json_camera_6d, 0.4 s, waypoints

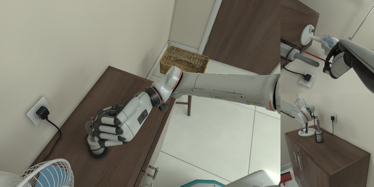R -149 99 605, -97 6 25, -11 79 -61, 0, tips 25 56 155, 26 76 156, 9 63 91, -14 60 82, -31 58 74. Camera 797, 3 -60 -80
{"arm": {"position": [-0.149, 0.099, 0.605], "rotation": [0.232, 0.611, 0.757, -0.105, 0.789, -0.605], "gripper": 0.000, "thumb": [0.025, 0.056, 0.155], "index": [0.026, 0.076, 0.156], "middle": [0.009, 0.063, 0.091], "ring": [-0.014, 0.060, 0.082], "little": [-0.031, 0.058, 0.074]}}

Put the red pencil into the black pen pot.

{"arm": {"position": [-0.158, 0.143, 0.657], "rotation": [0.232, 0.611, 0.757, -0.105, 0.789, -0.605], "gripper": 0.001, "thumb": [0.025, 0.058, 0.153], "index": [0.026, 0.072, 0.154], "middle": [0.009, 0.062, 0.092], "ring": [-0.014, 0.060, 0.082], "little": [-0.030, 0.058, 0.075]}}
